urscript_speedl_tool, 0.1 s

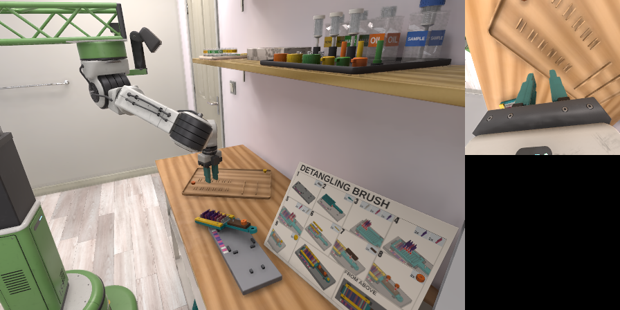R -112 536 1030, 0 100 -1, 74 0 67, 30. Base. Camera 620, -1 38 92, 100 4 0

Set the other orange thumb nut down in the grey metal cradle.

speedl(in_tool([0.216, 0.021, 0.002, -0.05, -0.01, -0.73]), a=5)
rq_move(175)
set_base([0.000, 0.000, 0.00])
